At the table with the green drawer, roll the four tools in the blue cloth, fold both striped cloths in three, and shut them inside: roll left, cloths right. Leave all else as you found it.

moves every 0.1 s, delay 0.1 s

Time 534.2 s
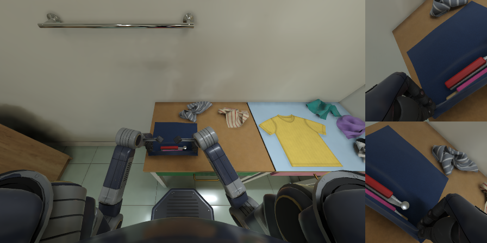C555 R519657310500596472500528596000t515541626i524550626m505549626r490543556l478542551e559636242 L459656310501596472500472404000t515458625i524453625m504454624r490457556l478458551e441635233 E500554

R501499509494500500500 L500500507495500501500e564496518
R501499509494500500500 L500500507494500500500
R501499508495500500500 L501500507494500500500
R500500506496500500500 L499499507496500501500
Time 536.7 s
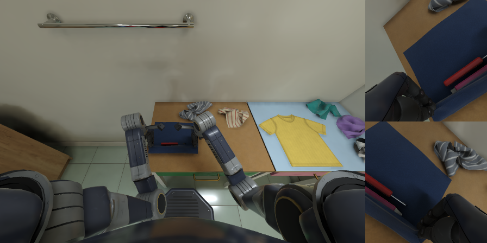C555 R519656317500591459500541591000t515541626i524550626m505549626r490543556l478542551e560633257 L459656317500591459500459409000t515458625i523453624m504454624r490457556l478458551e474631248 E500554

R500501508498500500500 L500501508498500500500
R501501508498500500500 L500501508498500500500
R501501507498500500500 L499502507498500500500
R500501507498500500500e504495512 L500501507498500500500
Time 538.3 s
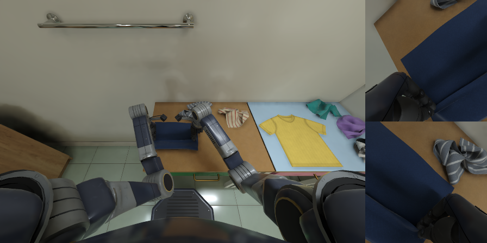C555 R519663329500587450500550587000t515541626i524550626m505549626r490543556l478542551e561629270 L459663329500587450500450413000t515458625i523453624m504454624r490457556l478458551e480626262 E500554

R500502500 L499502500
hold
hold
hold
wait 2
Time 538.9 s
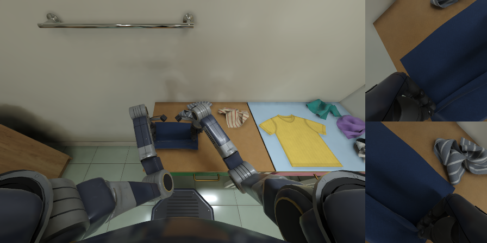C555 R519664329500587450500550587000t515541626i524550626m505549626r490543556l478542551e561629269 L459664329500587450500450413000t515458625i523453624m504454624r490457556l478458551e480626262 E500554

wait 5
R501501498499500500500 L500501498499500500500
R501502497498500500500 L499502497498500500500
R501502496497500500500 L499502496497500500500
R501501495497500500500 L499502495497500500500
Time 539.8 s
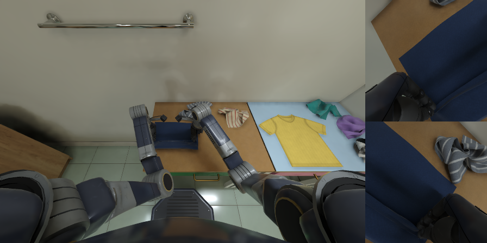C555 R519664328500586449500551586000t515541626i524550626m505549626r490543556l478542551e561629269 L459664328500586449500449414000t515458625i523453624m504454624r490457556l478458551e480626262 E500554

R501501494498500500500 L499501494498500500500e503499500
R501500493498500500500 L499500493
R501500492498500500500 L499499493499500500500
R500500493 L499500493498500500500
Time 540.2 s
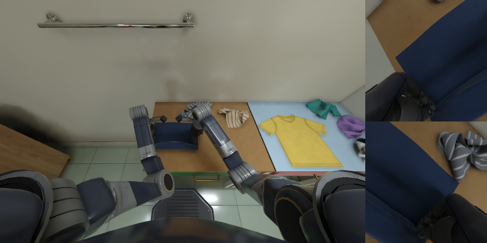C555 R520665326500584445500555584000t515541626i524550626m505549626r490543556l478542551e561629269 L459665326500584446500446416000t515458625i523453624m504454624r490457556l478458551e481625262 E500554

R500500494499500500500 L499500494
R501499495 L499500495
R501499497
hold
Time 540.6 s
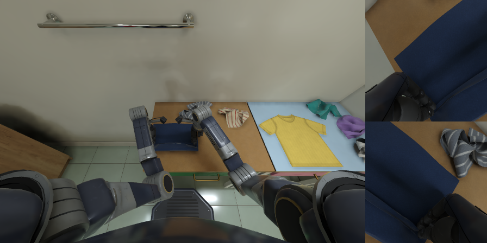C555 R519665324500583444500556583000t515541626i524550626m505549626r490543556l478542551e561630268 L459665324500583444500444417000t515458625i523453624m504454624r490457556l478458551e480626261 E500554

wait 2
Rt502527489m500488493 L499499499t502479491i497508497
R501499499t502516494i498496498m501497496r500498502l500499501 Lt501489495i500497501m502500498r500501502l501501502
R501498500502500500500t500498498i500510501m501509498r501496505l501499503 L499498499502500501500t500505498i501489501m502488500r500502506l500501504
R501497500t500488498i500513499m501516499r500498508l501498507 L499497500t499514500i500489500m502482501r500504507l501502507
R500497499502500500500t499485499i500516500m500515500r500499507l501498507 L500497500502500500500t498517501i500485500m501483501r500501507l501502506
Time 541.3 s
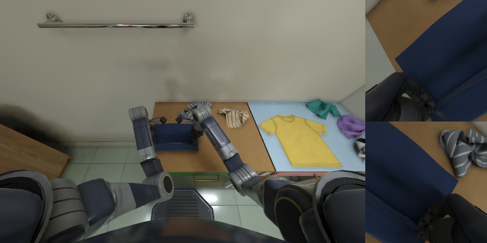C555 R520664324500584445500555584000t516542625i524554626m506552625r490541558l478541552e561630267 L459665324500584445500445416000t517457623i524448626m506449624r490458558l478459553e480626260 E500554

R500497500503500500500i500508499 L501497500503500499500t499511501i500490500m500491501
R500497500t500495500i500502500m500502500r500500502 L500498499503500500500r500500502l500500502
R500498499502500500500 L500498499502500500500r500500501l500500501
R499498499502500500500 L500498500502500500500t500499500
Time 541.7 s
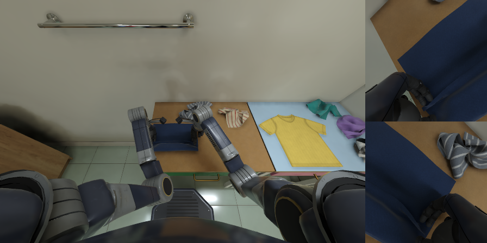C555 R520663324500586448500552586023t515528624i524566626m506566625r490540565l479539559e561630267 L459664324500586449500449414023t515472624i524435625m506434625r490460565l479461559e480627259 E500554

L500498500m500501500
R500499500501500500500
hold
hold
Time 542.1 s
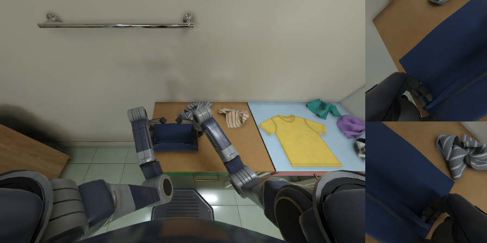C555 R520663324500587450500550587023t515528624i524565626m506565625r490540566l479539559e561630266 L459663325500587450500450413022t515471624i524435625m506435625r490460566l479461559e480627258 E500554

hold
R500497499501500500500 L500497499502500500500
R501494499503500500500 L499494499503500500500
R503489500506500500500 L497490500506500500500
R503486501509500500500 L496486501508500500500
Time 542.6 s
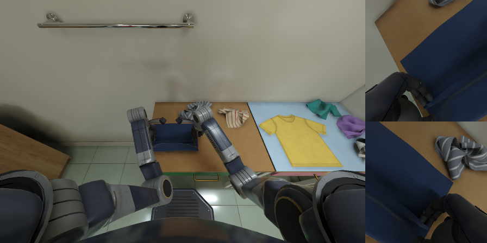C555 R520662324500588452500548588023t515528624i524565626m506565625r490540566l479539559e561631265 L459662325500588452500452412022t515471624i524435625m506435625r490460566l479461559e479627257 E500554

R502485504510500500500 L497485503510500500500
R502487507510500499500 L499487507510500500500
R500490510510500499500 L501490510510500500500
R498492512510500500500 L502491513511500500500
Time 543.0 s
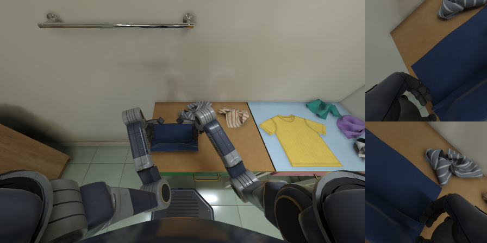C555 R521656327500594465500535594023t515528624i524565626m506565625r490540566l479539559e562632263 L458656327500594465500465406022t515471624i524435625m506435625r490460566l479461559e478629254 E500554

R498493513510500500500 L502492514511500500500
R498493514511500500500 L503493514510500500500
R498493513510500500500 L503494513510500500500e501500496
R498494512509500500500 L503494512509500500500
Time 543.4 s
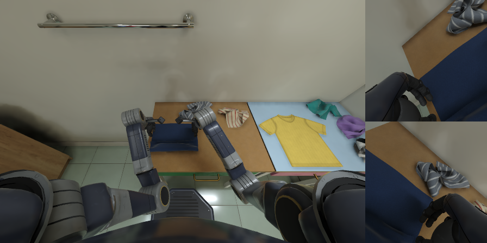C555 R520653334500598480500520598023t515528624i524565626m506565625r490540566l479539559e562632261 L459653334500598480500480402022t515471624i524434625m506435625r490460566l479461559e477629252 E500554

R498495509507500500500 L502496508507500500500
R499497505504500500500 L501498505505500500500
hold
R500500500501500500500 L500499500
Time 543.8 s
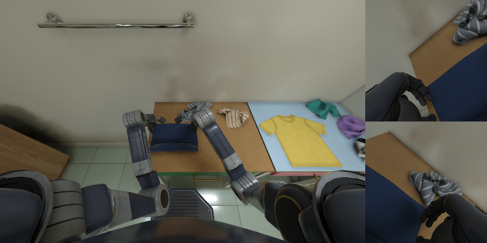C555 R520651339500600490500510600023t515528624i524565626m506565625r490540566l479539559e562632261 L460651339500600491500491400022t515471624i524434625m506435625r490460566l479461559e477630251 E500554

hold
hold
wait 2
L499499498
hold
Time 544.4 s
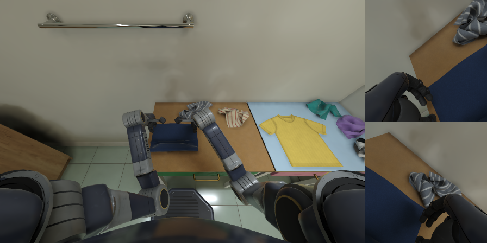C555 R520651339500600491500509600023t515528624i524565626m506565625r490540566l479539559e562632261 L460651339500600491500491400022t515471624i524434625m506435625r490460566l479461559e477630251 E500554

hold
hold
R498502505502500501500 L501503505501500499500
R497506513503500502500 L503507513503500498500
R496511521504500503500 L504511521505500497500
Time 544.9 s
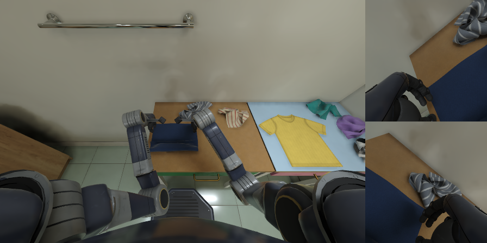C555 R519652340500600492500508600023t515528624i524565626m506565625r490540566l479539559e562632261 L460652340500600492500492400022t515471624i524434625m506435625r490460566l479461559e477630251 E500554

R495514525506500503500 L505513525506500497500
R497515521505500503500 L504514521504500498500
R498514515503500502500 L503514514503500498500
R499513510 L502513509
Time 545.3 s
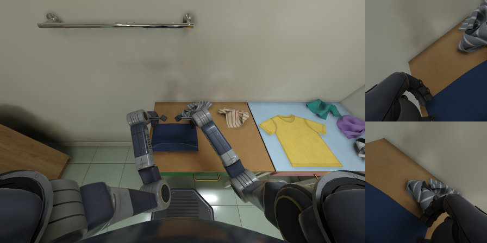C555 R517657349496600498500502600023t515528624i524565626m506565625r490540566l479539559e562632263 L462657349504600498500498400022t515471624i524434625m506435625r490460566l479461559e478629254 E500554

R500512506 L500512505
R500510503 L500510502
R500507501 L500508500
R500506499 L500507499
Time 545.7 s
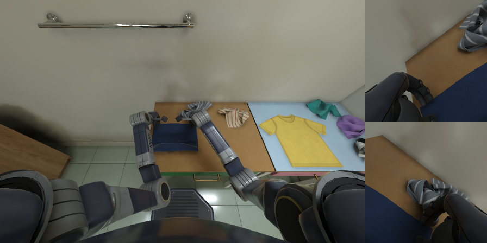C555 R517663354495600499500501600023t515528624i524565626m506565625r490540566l479539559e562631264 L462663354505600500500500400022t515471624i524434625m506435625r490460566l479461559e477629255 E500554

R500505499 L500505499
R500504499 L500504499e503499500
R500503499 L500503499
hold
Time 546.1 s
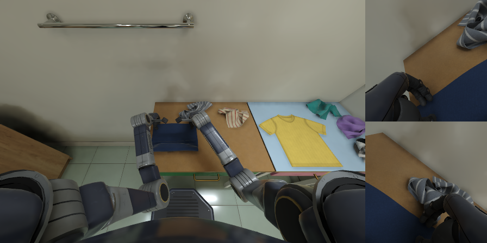C555 R517666354495600500500500600022t515528624i524565626m506565625r490540566l479539559e562632263 L462666354506600500500500400021t515471624i524435625m506435625r490460566l479461559e477629254 E500554

hold
Rt500504501i500494500m500496501 Lt500496500i500505500m500504500
R500502498
Rt500505500i500494500m500496500 Lt500496500i500505500m500504500
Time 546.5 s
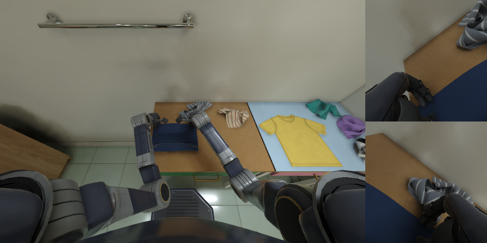C555 R517666355495600500500500600018t515529625i524562626m506563625r490540566l479539559e562632263 L462666354505600500500500400018t515470624i524437626m506437625r490460566l479461559e477629255 E500554

Rt500507500i500494500m500495500 Lt500496500i500506500m500504500
Rt500507499i500494500m500495500 Lt500496500m500504501
Rt500506499i500493499m500495500 Lt500496500i500506500m500504501
Rt500506499i500493499m500495500 Lt500495500i500506500m500504500
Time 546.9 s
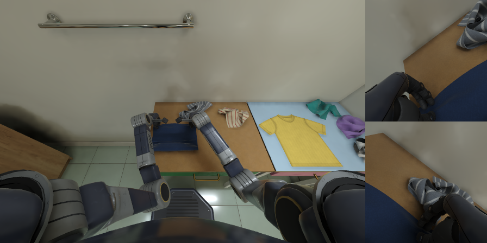C555 R517666354495600500500500600005t515535625i524555626m506557625r490540566l479539559e561632263 L462666354506600500500500400008t515466624i524443626m506443625r490460566l479461559e477629255 E500554

Ri500494499m500496500 L499502498t500495500i500506500m500505500
Rt500504500m500496500 Lt500495500i499507499m500505500
Rt499504500i499496499m500496501 Lt500494499i499506498m500505500
Rt499505500m500496500 Lt500494500m500505500
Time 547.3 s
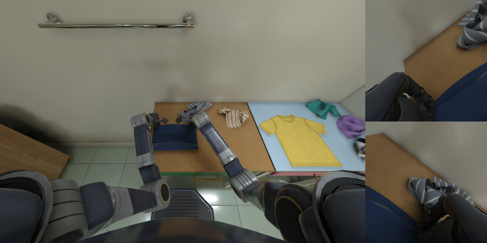C555 R517666354495600500500500600000t516539624i525550625m506552625r490540566l479539559e561632263 L462666354506600500500500400000t515462625i524449626m506448625r490460566l479461559e477629255 E500554

Rt500507499m500495500 Lt500494499m500504500
Rt500508498m500497499 Li500499501m500501500
Rt501517494i497493497m499493496r500501498l500501498 Lt500488496i498503499m499504497r500500499l500500499
Rt502525490i496489496m499490494r500500497l501500497 Lt501481492i497508497m499508495r500500497l500500497
Rt502525489i496488495m499489494r500500497l501500497 Lt502476490i497511496m499511494l501500497
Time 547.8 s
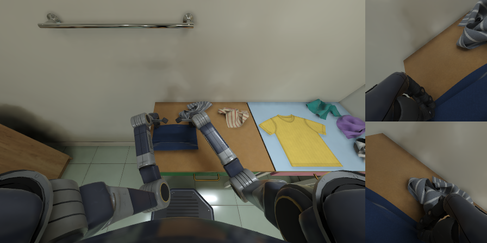C555 R517666355495600500500500600000t515539626i524549625m506550626r490540565l479539559e561632263 L462666354505600500500500400000t516460625i524451625m506450626r490460566l479461559e477629255 E500554

R500503497r500500497l501500498 Lr500500497
Rt501525489r500500497l500500498 L499501498r500500497l501499498
R500503496t501526489r500500497l500500498 L500501497t501479491l501499498
R500502495r500500497l500500498 L500501496m497510495r500500497l500500498
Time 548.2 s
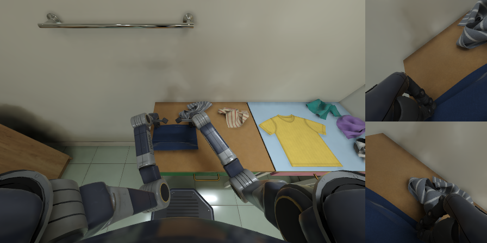C555 R517666354495600500500500600000t516539625i525548625m508550625r490540562l479539556e561632263 L462666354505600500500500400000t516456624i525453625m508452625r490460562l479461556e477629254 E500554

R500502495r500501497l500501498 L500501496l500500498
R500503496l500501498 L499502496r500499497l500500498
R501503496r500501498 L499502496t501478491i495509496l500499498
R501502495l500501499 L499502496r500499498
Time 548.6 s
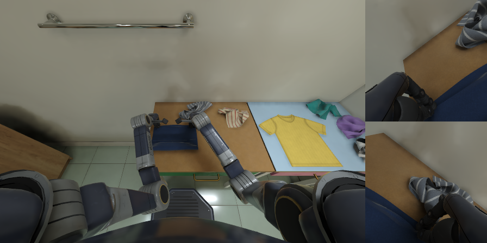C555 R517666353495600500500500600000t516539625i525548625m508550625r490541558l479540553e561632262 L462666353506600500500500400000t516456624i525453625m508452625r490460559l479460553e477630253 E500554

Rr499501499l500501499 Lr500499498l500499499
R500503497 L499502497i495510496l500499499
Rr500501499l500501499 Lr500499499
Rr500501499 Lr499498499
